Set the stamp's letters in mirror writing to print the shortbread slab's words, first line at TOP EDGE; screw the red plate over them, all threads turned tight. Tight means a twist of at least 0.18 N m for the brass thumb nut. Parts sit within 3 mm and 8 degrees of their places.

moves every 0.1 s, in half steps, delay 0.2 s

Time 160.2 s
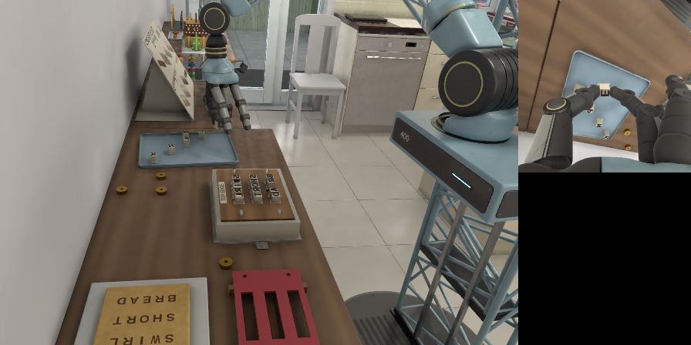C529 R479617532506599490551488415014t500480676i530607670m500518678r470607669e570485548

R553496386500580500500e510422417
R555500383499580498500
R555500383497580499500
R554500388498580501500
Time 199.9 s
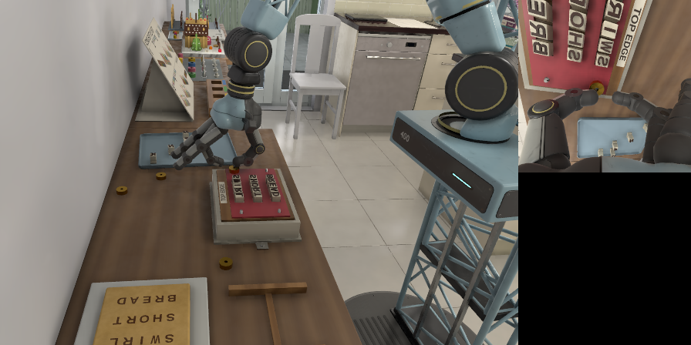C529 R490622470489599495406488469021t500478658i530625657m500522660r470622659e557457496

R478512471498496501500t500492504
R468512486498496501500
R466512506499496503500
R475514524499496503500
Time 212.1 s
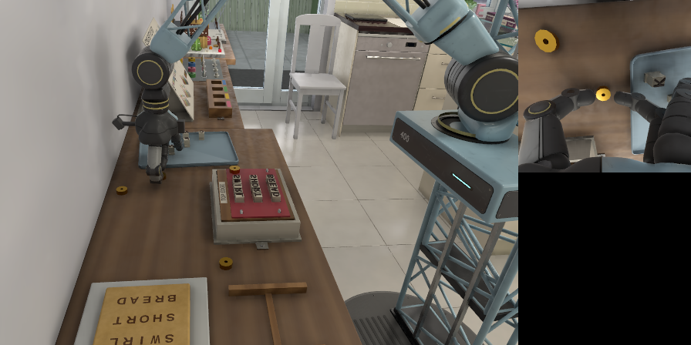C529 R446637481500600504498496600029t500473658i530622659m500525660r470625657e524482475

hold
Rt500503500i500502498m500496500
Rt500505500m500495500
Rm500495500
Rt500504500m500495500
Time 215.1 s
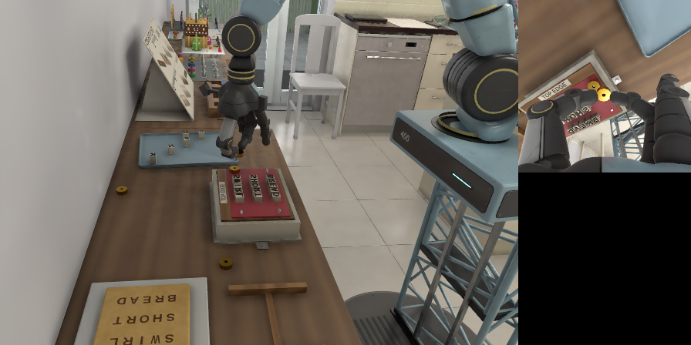C529 R501615474502600504550496587018t500477658i530602674m500518660r470596676e564447464

R542502496499512498500
R518502499
hold
hold
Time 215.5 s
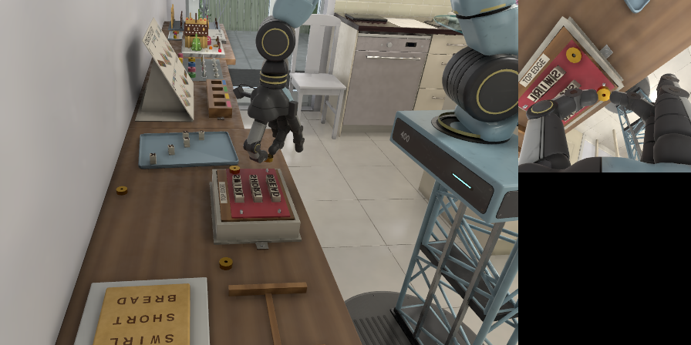C529 R514615473502600503560496580018t500477658i530602674m500518660r470596676e569445463

hold
hold
hold
hold
hold
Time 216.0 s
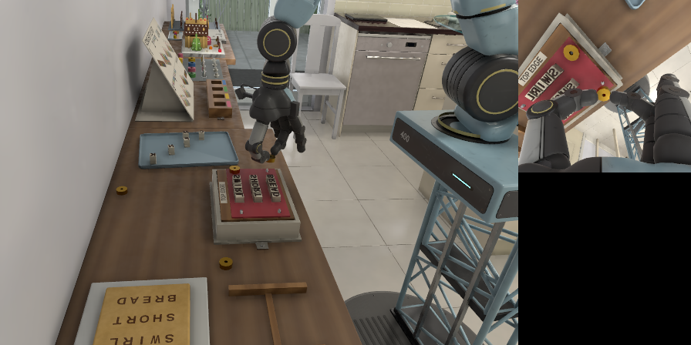C529 R514615473503600503560496580018t500477658i530602674m500518660r470596676e569445462

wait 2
R497510502
R493520504500502500500
R493524504
R498522501
R500518500
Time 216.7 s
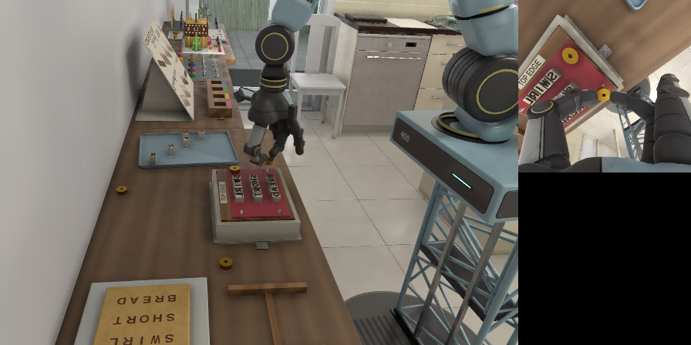C529 R513618473503600503560496580018t500477658i530602674m500518660r470596676e567446463

R500514500
R500510500
R502506499
R502506499
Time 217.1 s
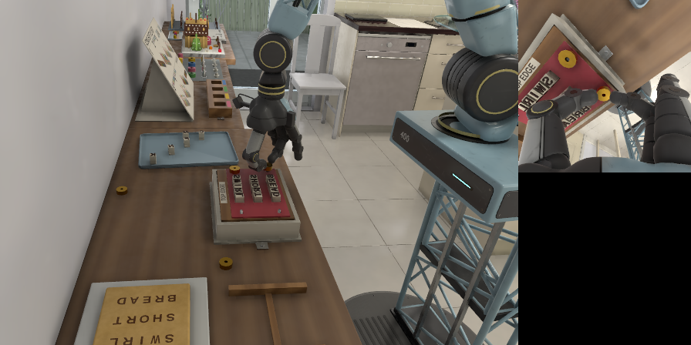C529 R513622473503600503560496580018t500477658i530602674m500518660r470596676e562448463

R500506500
R500506500500504500500
R500504500500512500500
R502504499499526503500
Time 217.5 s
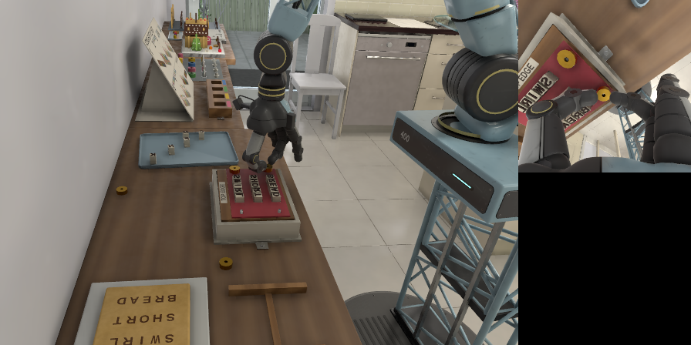C529 R513622473503600503561496579018t500477657i530602674m500518660r470596676e562449463

R503504501496540505500
R503504501496554505500
R502502499496568505500
R501502497496584505500e502498487
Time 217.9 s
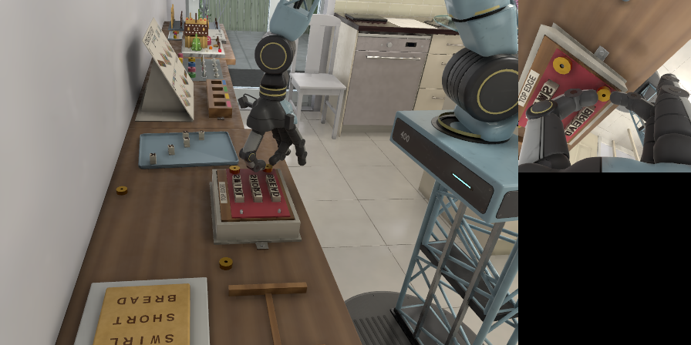C529 R513622473501600501576498565018t500477657i530602674m500518660r470596676e562449462

R501502497498594504500
R500502496499600503500
R497502495500598500500
R497500495500584500500
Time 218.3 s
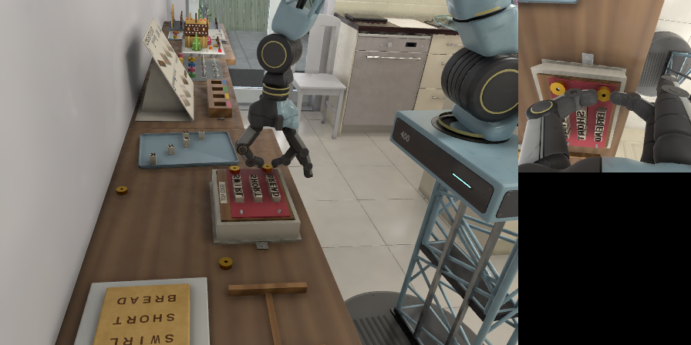C529 R514622473499600500599501510018t500477657i530602674m500519660r470596676e562448459

R498500497500564500500e494506452
R500500496500536500500
hold
hold
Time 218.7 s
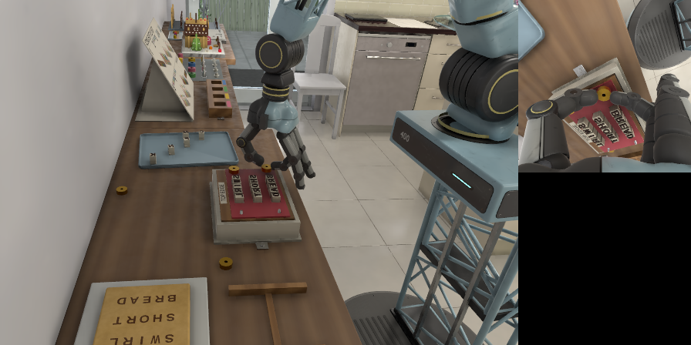C529 R513622473498600501590502457018t500477658i530602674m500519660r470596676e561449450

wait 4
Rt500502499i500503498m500496498
Rt500501500i500501500m500499500
Rt500499500m500501500
hold
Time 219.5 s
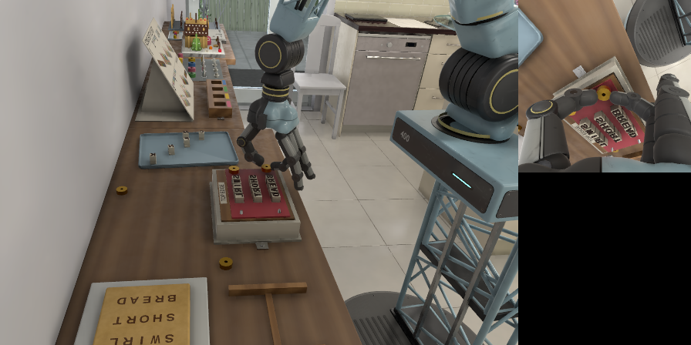C529 R513622473499600501589502455018t500477658i530601674m500518660r470596676e561449448

Rt500498500m500502500
Ri500505497m500503500r500507497
Rt500499500i500513491r500516491
Ri500511493r500517490
Ri500514490r500516490e500502496
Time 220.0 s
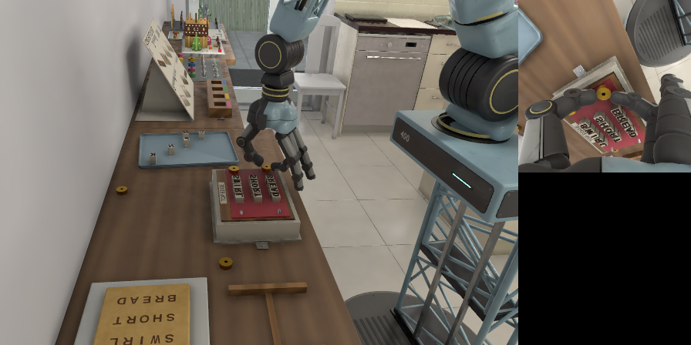C529 R513622472499600501590502455021t500476658i530603673m500520660r470597675e561450448

R501500502500496500500i500509493r500514490
R501498502500490500500i500506495r500511491e502502487
R501494502499484498500i500505496r500508494e500502481
R509494504498484492500t500501500
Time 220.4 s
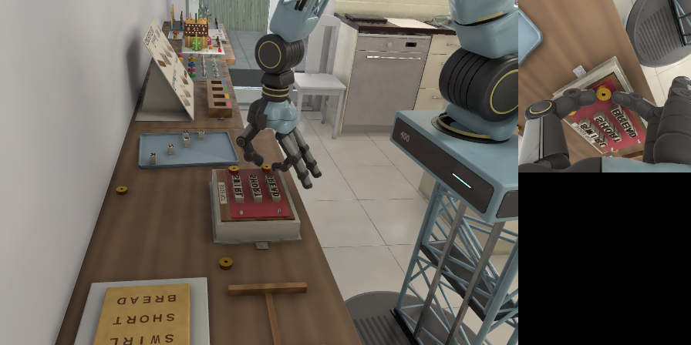C529 R513622472499600501590502456023t500475658i530617663m500522660r470617664e561450448

R524498509495488484500e486510480
R537504511493492481500i500505496e480516475
R537508503495492484500i500504496e482514478
R533510489497492490500e492508486
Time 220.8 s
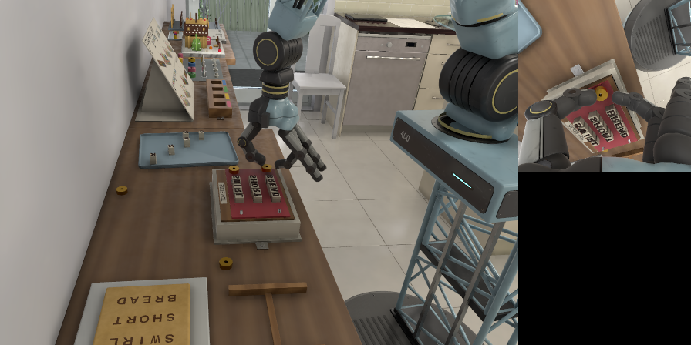C529 R516622473504600499594496466023t500476658i530621661m500522660r470624657e560450444

R525510476499492494500e499504487
R508508467500492496500t500499503
R489508467501494497500
R475508478499492498500t500497504
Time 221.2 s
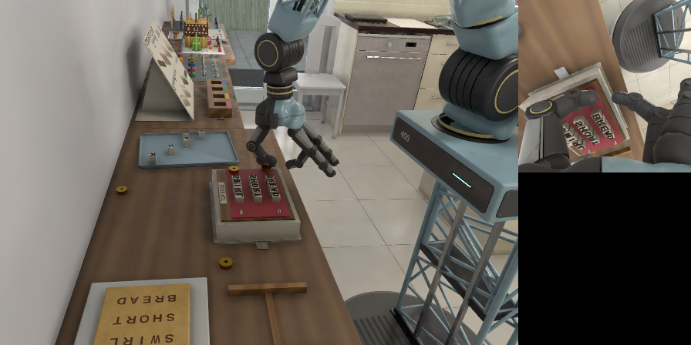C529 R522622472511599496595488471021t500477656i530624657m500522660r470624657e560451441

R465506493499492498500
R467506511499492498500t500495505
R477508528501492497500t500494505
R492508537499492498500t500492506
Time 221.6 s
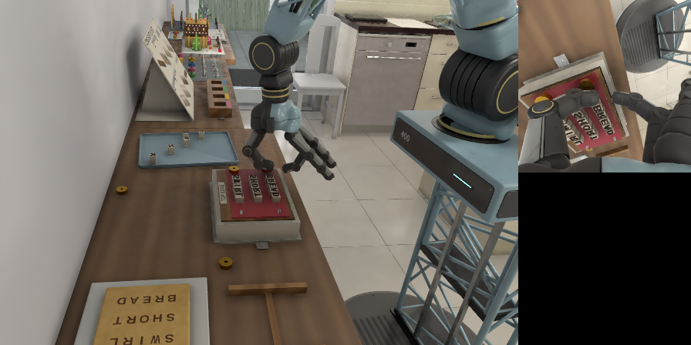C529 R518622468512599497596488476019t500479656i530624657m500522660r470624657e559453438

R509508539500494500500
R524508528500494500500t500491506
R535508512501494497500t500491506
R535510495501494497500t500491506
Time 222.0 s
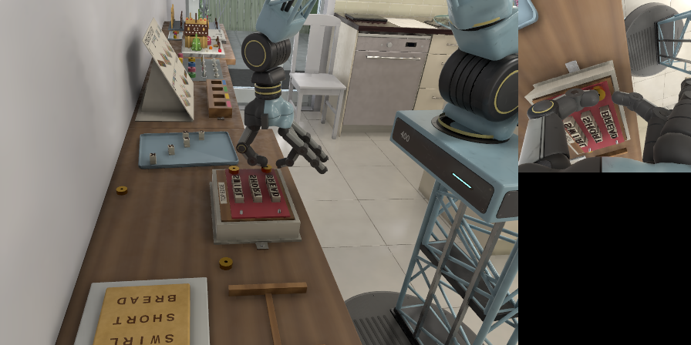C529 R517622474512599498598488482020t500479656i530624657m500522660r470624657e557453442

R530510480501494497500
R514512468501492497500
R494512464500492496500
R479512473500492496500t500495505
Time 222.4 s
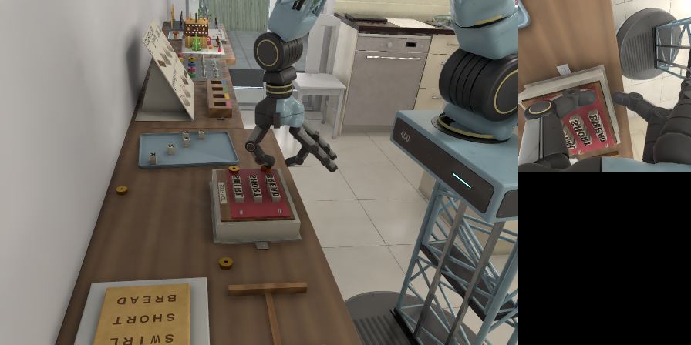C529 R522621474511599498598489486024t500474658i530624657m500522660r470624657e560451442

R467510487500492496500
R465510505501492497500
R471512522499492498500
R487510533499492498500
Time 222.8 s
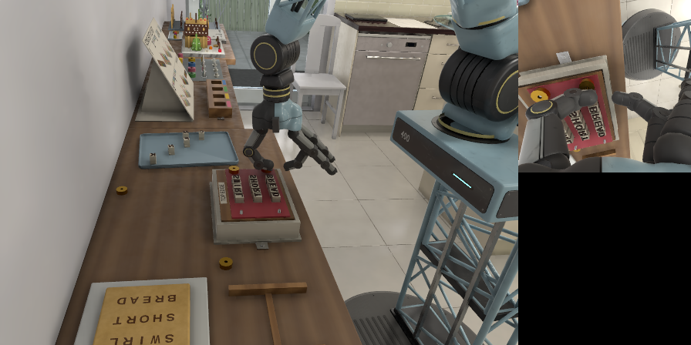C529 R519622469512599499599488491022t500476657i530624657m500522660r470624657e559452439

R505510539501492497500t500492506
R520512530501494497500t500492506
R532512518501494497500
R536512502501494497500
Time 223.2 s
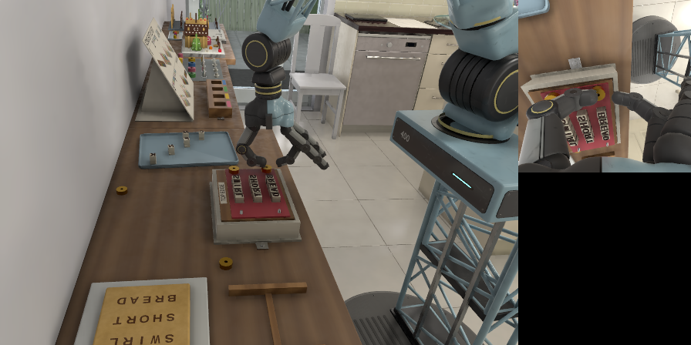C529 R516622474512599500599488498022t500477658i530624657m500522660r470624657e557453441

R532512483501492497500t500494505
R520512467500492496500
R501514462500492496500
R483512468501492497500t500495504
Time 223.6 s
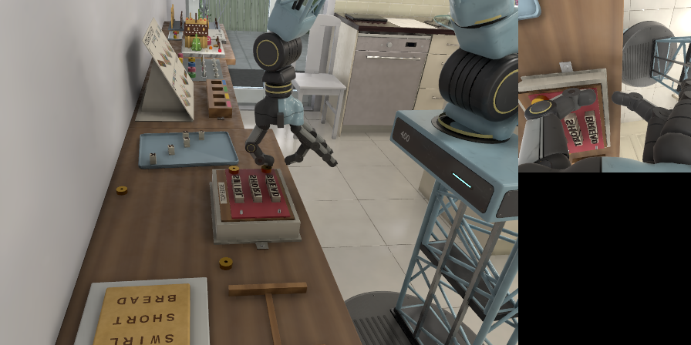C529 R522622476511599500599489502024t500474659i530624657m500522660r470624657e560451443

R470512481501492497500
R465512500501492497500
R466512518501492497500t500493505
R482510532501492497500e474514518
